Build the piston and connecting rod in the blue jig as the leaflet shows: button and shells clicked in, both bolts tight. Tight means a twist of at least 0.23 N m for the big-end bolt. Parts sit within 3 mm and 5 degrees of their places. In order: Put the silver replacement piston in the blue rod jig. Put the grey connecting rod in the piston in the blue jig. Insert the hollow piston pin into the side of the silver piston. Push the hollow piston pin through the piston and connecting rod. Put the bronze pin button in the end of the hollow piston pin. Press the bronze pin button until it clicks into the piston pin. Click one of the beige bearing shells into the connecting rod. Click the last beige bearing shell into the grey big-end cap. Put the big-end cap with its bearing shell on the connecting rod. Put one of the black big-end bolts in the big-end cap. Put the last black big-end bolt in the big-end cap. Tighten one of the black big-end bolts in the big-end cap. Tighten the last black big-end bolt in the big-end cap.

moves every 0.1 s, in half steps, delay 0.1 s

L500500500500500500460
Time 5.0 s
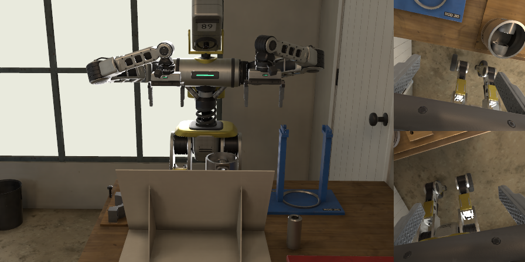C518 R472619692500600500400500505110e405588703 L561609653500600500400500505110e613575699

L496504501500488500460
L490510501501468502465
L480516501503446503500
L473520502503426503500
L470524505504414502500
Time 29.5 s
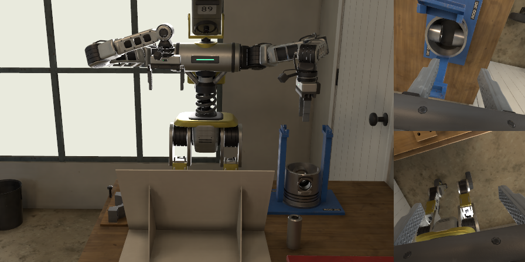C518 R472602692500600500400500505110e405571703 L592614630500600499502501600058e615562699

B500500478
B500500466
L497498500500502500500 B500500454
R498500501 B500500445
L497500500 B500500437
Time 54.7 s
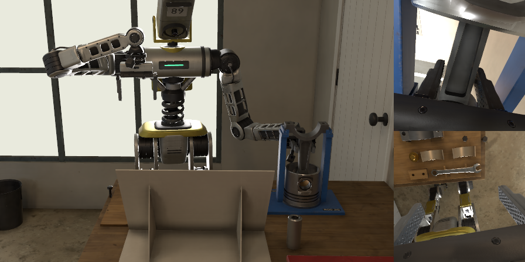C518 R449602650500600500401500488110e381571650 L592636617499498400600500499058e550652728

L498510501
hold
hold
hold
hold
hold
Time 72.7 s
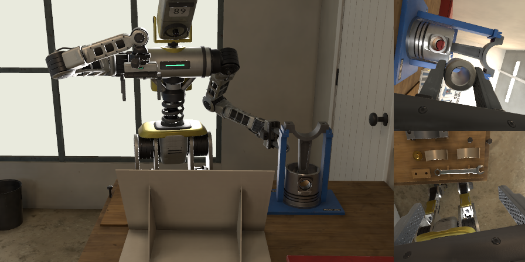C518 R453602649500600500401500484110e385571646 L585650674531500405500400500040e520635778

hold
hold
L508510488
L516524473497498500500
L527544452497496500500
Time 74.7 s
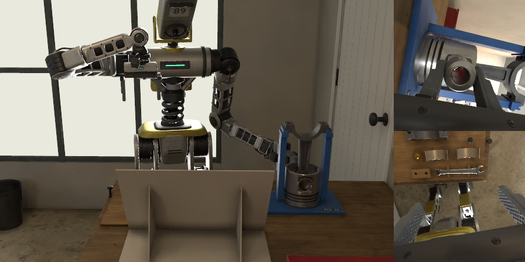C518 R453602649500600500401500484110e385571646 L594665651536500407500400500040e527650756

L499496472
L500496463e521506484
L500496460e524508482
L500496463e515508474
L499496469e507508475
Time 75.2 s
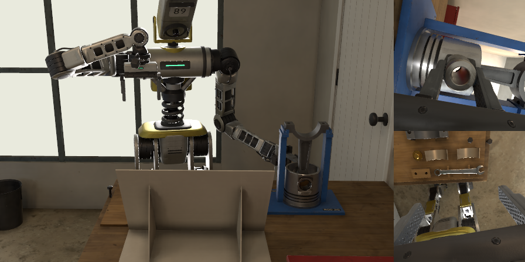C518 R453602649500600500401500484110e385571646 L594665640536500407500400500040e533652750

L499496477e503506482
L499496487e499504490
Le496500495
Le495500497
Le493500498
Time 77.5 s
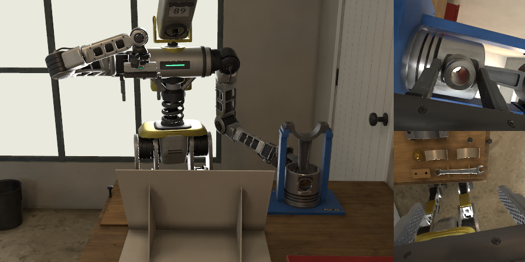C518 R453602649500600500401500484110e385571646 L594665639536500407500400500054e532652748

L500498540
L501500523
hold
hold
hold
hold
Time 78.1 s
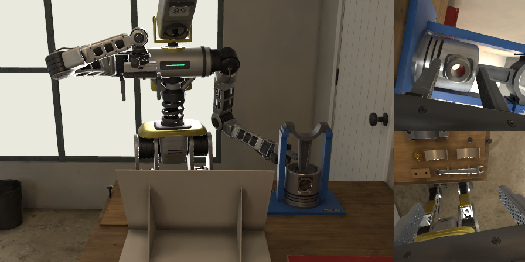C518 R453602649500600500401500484110e385571646 L594665647536500407500400500054e529650754

L497500500500514500460
L496500498500530500460
L496500498501542502473
L495500497501548502500
L495500488500536500500
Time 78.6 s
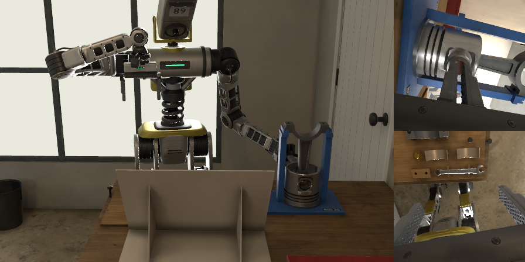C518 R453602649500600500401500484110e385571646 L593665647513500401500400500008e540649757

L499498474500518500500
L498498464
L499500459
L499500459e517506474
L500500463
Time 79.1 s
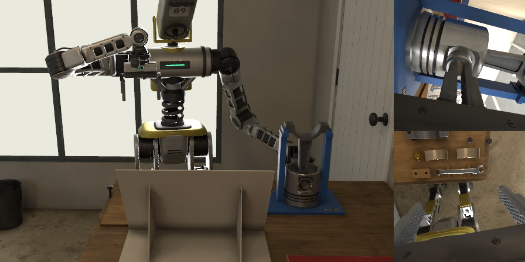C518 R453602649500600500401500484110e385571646 L592665639500500400501400500008e551648752

L501500467
L502500475
L501500483
L502500496
L500500518
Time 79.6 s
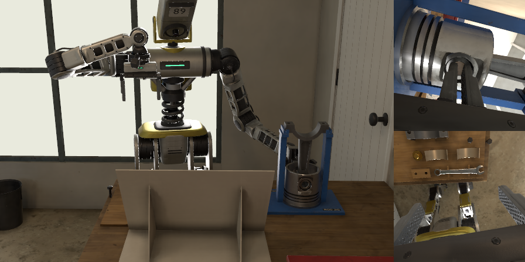C518 R453602649500600500401500484110e385571646 L592664632500500400500400500008e554649747

L500500537
L499500538
L499500530
L500500516
hold
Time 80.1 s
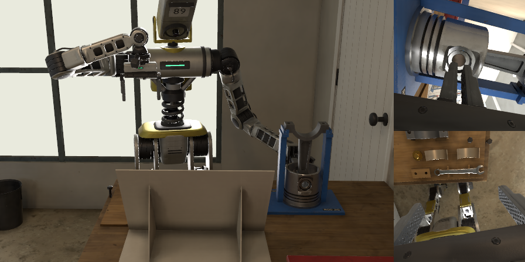C518 R453602649500600500401500484110e385571646 L592664640500501400501400499008e552648752

hold
hold
R511516498500506500460e504492499
R524538495500514500460e512492495
R543568489500526500460e528510483
R559592486500536500471
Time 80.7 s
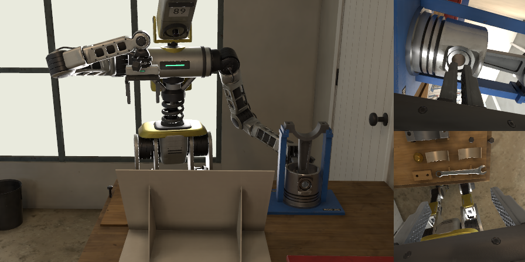C518 R455606648500600500401500489074e386570646 L592664640500500400501400500008e552648753

R566606485500542500500
R569610485499544498500
R572612485499544498500 L498500501
R573612484499544498500
R572612482499544498500
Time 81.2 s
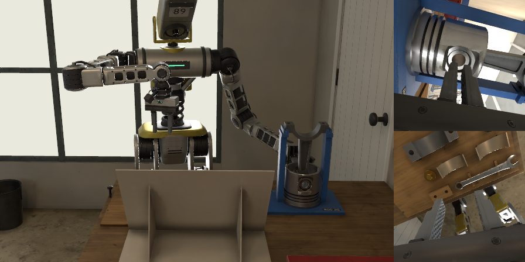C518 R473634644499600500404499527045e401582638 L592664640500500400501400500008e552648753

R571612484499544498500
R568606486499542498500
R562598486499538498500
R546586489499528498500
R529570493499516498500
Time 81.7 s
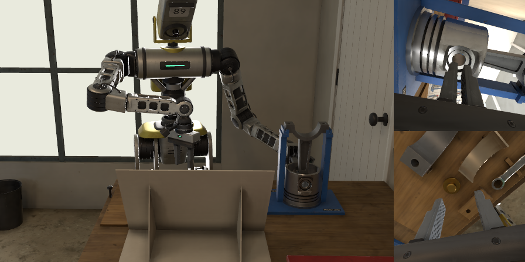C518 R491663640499600500421499561045e420598637 L592664640500501400501400499008e552648753

R513548497499508498500
R504530499
R502514499
hold
R500500500
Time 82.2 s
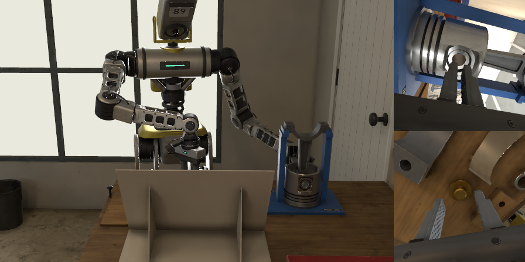C518 R495675639500600500426500568045e425605639 L592664640500500400501400500008e552648753

hold
R500502500
R500516503
R500530503502500499500
R500532503
R500528503
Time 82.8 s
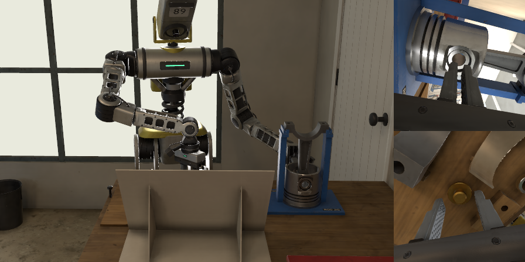C518 R495680639500600500426500568045e425606640 L592664640500500400501400500008e552648753

R500516500
hold
hold
R500500500
R500500500500500500460
R500500500500500500460
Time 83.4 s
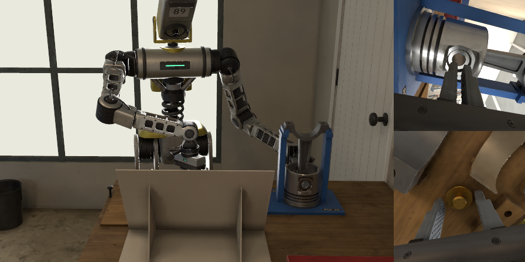C518 R495683639500600500426500567045e425608641 L592664640500500400501400500008e552648753

R500500500500500500470
hold
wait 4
R500490500 L480492504505510506540
R500474500 L455484510509522516540
R501448502 L419468520514540528530e570446550
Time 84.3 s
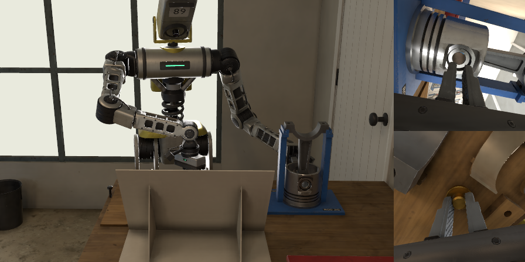C518 R495682639500600500426500567019e425608640 L591664641497502400502400498026e553647755

R504430502503500495500 L387456529521556540500e594426550
R519432510514504480500 L370450537527566546500
R534440518529506464500 L364446539528568547500
R551448525540506446500 L367442539528568547500
R559452528547508435500 L374442541527566546500e563460469
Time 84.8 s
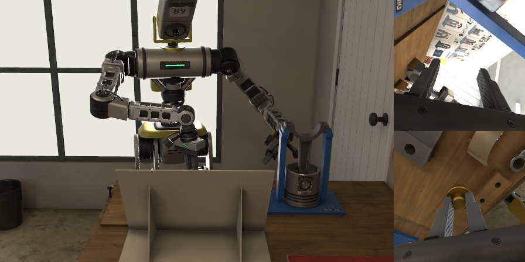C518 R499666641515598511428503569019e419604639 L561652649447511416529409470056e575630764

R562452528551510431500 L394448537523556541500e547476462
R561450527551510431500 L419458531518544532500e529490464
R559448525551512431500 L452474518509526519500e516498476
R557444522549512431500 L480488507502512509500e505502488
R552446521547510432500
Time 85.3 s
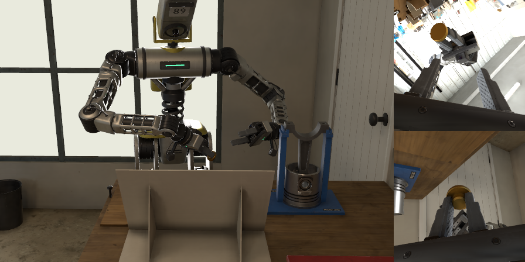C518 R517650649573550546441511580019e410625651 L536640658414501450535429438056e586624755

R547450517544508441500 L499500498
R533462511533506455500 L489500494
R519476507520504472500 L478500487
R508490503509502486500 L476500484
L478500487
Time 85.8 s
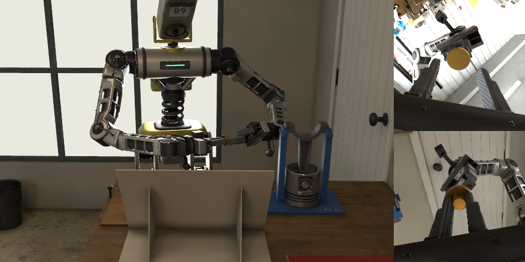C518 R526640652587502549451509587019e416637662 L533640656413500451535430438056e586625754

R501500502
R500500503500500500500 L496500498
L500500500
hold
hold
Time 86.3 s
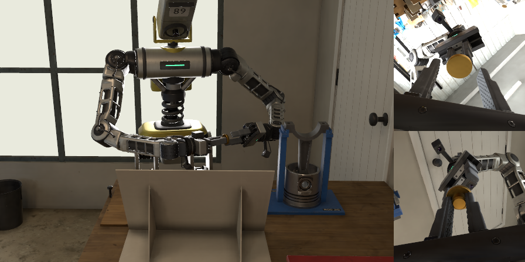C518 R526640652587500549451509587019e416638663 L530640655413500451535430438056e585627752

hold
L496500498
L490500495
L489498494
L489498494
L493500495502502499500
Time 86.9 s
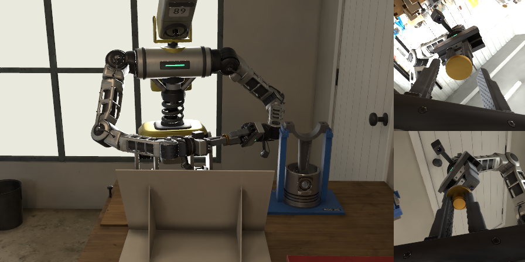C518 R526640652587500549451509587019e416638663 L528640654413500451535430438056e585627751

hold
L501500502500500500500
hold
L500500500
L499500498500500500460
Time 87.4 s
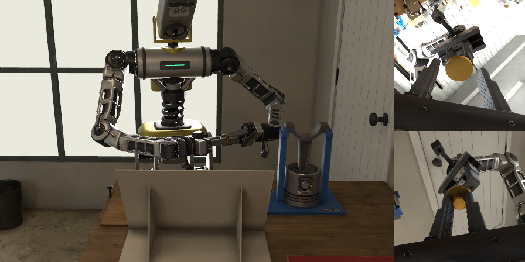C518 R526640653587500549451509587019e416638663 L528640654413500451534430438056e585627751

L500500500500500500460
L500500500500500500461
hold
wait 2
R500500500500500500517
hold
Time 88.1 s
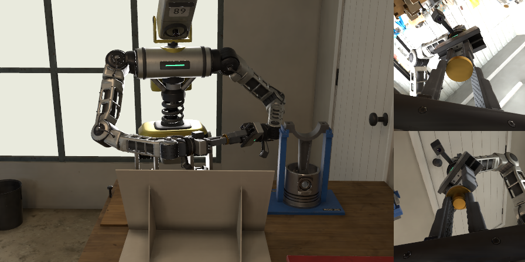C518 R526640652587500549451509587022e416638663 L528640653413500451534430438038e585627751

hold
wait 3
R486500475 L515500508
R469500450 L536502514501496502500
R457500429 L566516503512478505500e488494537
R453500422 L593530488523460514500e471504546
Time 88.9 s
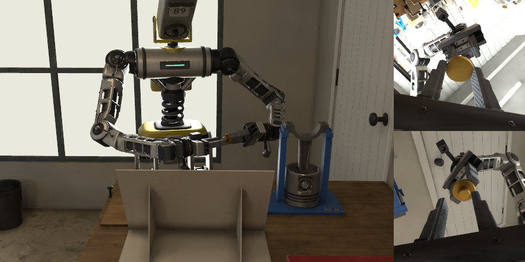C518 R523640647587500549451509587036e416637661 L531640655413500450535430438038e585626753

R462500435 L614542475530444525500e449522548
R476500457 L627552469533432532500e435534541
R489500481 L635556472530428540500e424544529
L639558477524428546500e427546513
R500500500 L634556484517430549500e425550496
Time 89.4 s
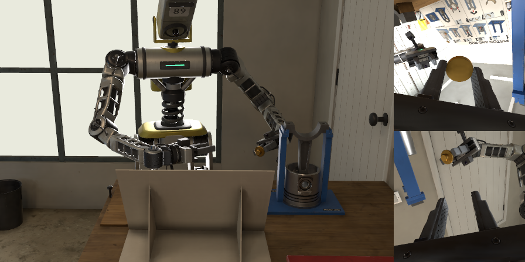C518 R514640633587500549451509587036e416632657 L563652649450502414579460453038e572632764

L624554490510436547500e427550484
L596542491504452539500e442542473
L563528484502468527500
L531512475500482516500
L509504474
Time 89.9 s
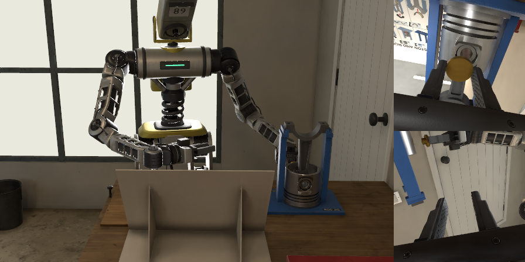C518 R514640633587500549451509587036e416632657 L591664645497500400600498497038e557643759

L501500483
hold
hold
hold
L499500496
L498500491
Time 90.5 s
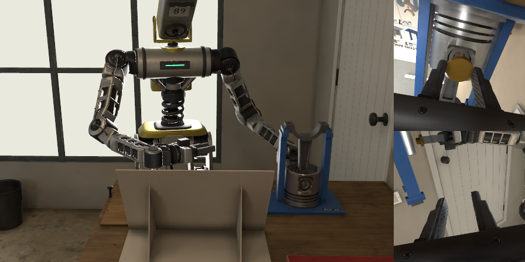C518 R514640633587500549451509587036e416632657 L593664642500500400600500500038e557645756

L498500486
L498500483500502500500
L500500482
L501500483
L501500483
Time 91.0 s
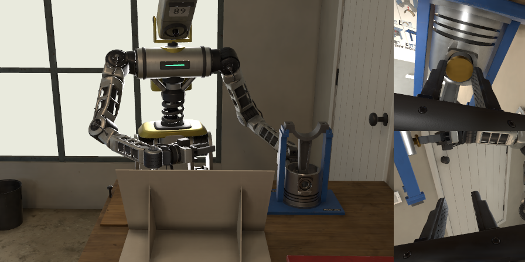C518 R514640633587500549451509587036e416632657 L592665638499500400600500499038e559646753

L500500484
L499500487
L499500490
hold
hold
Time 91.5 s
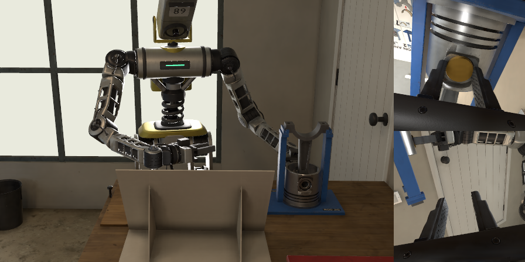C518 R514640633587500549451509587036e416632657 L592665634499500400600500499038e559646750

hold
L500500500500500500514
L500500500500500500510
hold
hold
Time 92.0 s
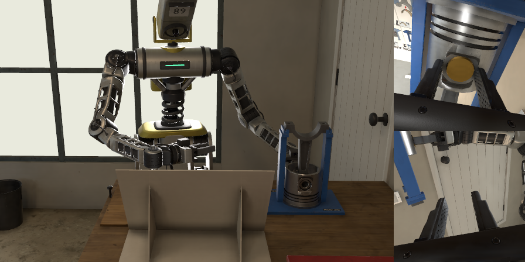C518 R514640633587500549451509587036e416632657 L592665634499500400600500499048e559646750

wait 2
L500500506
L501500513
L500500516
L501500513
hold
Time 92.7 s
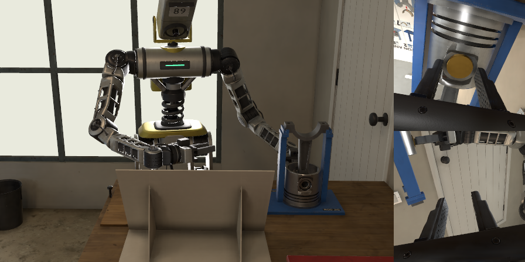C518 R514640633587500549451509587036e416632657 L592665637499500400600500499048e559646752

hold
hold
L501500502500500500464
hold
hold
hold
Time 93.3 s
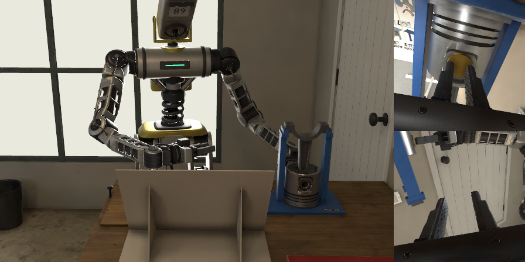C518 R514640633587500549451509587036e416632657 L592665637499500400600500499012e558646753

L499500498
L499500496
L499500490
L501502486
L501500486
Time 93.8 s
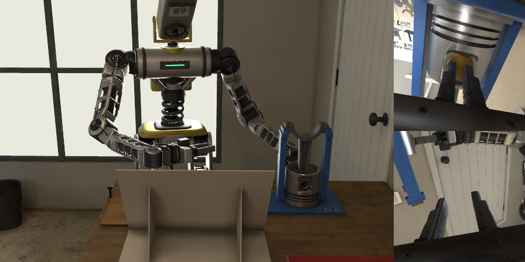C518 R514640633587500549451509587036e416632657 L592665636499500400600500499012e559646752

L501500489
L501500492
L499500493
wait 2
R479500500 L500500503
R453500501 L499500514
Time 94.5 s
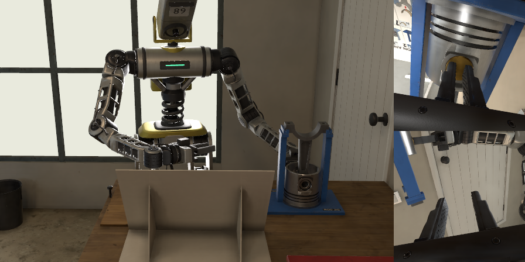C518 R514640633587500549451509587036e416632657 L592665635499500400600500499012e559646750

R416500501 L495498536500502494500
R389500504 L484494551501504486500
R374500504 L455488537507508465500
R369500505 L424482508508514442500
R369500505 L406484487511520427500e517480525
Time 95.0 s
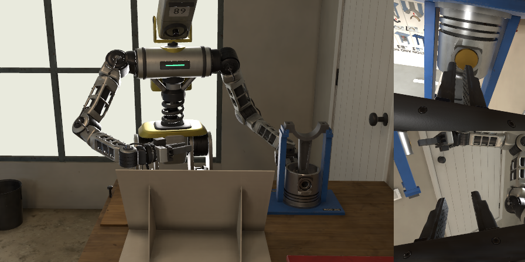C518 R490640634587500549452509587036e397632662 L588663643496503400599487495012e556644759

R369500505 L400490476510522420500e534478515
R368500504 L400496471504522417500e540482500
R368500504 L403500468497520418500e546484486
R374500504 L408496471488520420500e524500479
R384500503 L415494476483520422500e483520478
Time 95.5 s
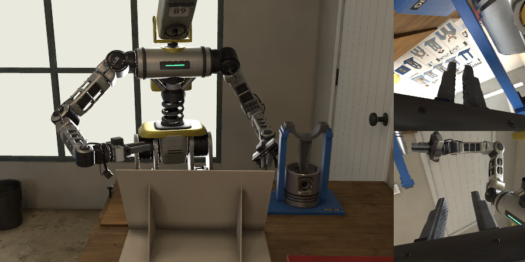C518 R454640635587500549452509587036e376625672 L561661636485516402561424478012e565639761

R408500504 L428490481475520432500
R432500504 L440486486473520441500
R449502502 L444484491468522445500
R463500500 L442478495461526446500
R473500500 L439474500455530446500
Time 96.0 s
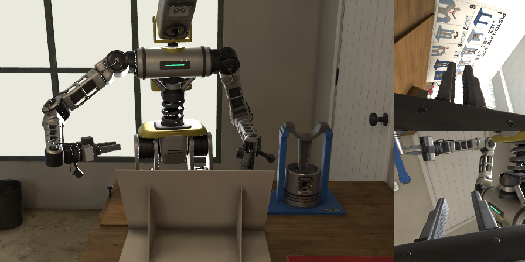C518 R431640636587500549452509587036e368619677 L542658632473505404501400495012e547648756

R484500500 L436472508450536446500
L432474517445542447500
L430478524445546450500
L430484529447548451500
L430492532448552455500
